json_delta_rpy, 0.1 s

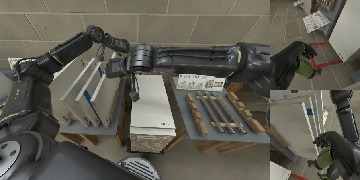R 404 232 361, 66 22 -72, -31 95 0, 56, tips 15 11 125, 21 82 125, 4 82 125, -13 83 122, -27 85 109. L 622 303 361, 66 20 -73, -30 96 -1, 40, tips 15 -19 124, 21 -74 125, 4 -74 125, -12 -75 122, -27 -76 110. Base. Head 21 46. Camera 98 32 632, 65 24 -72, 35 -94 0

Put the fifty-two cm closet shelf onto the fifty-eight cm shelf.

{"right": {"position": {"x": 0.1, "y": 0.5, "z": -0.1}}, "left": {"position": {"x": 0.2, "y": 0.6, "z": -0.3}}, "base": {"forward": -5.5, "left": 18.6, "turn_left": 0.1}}
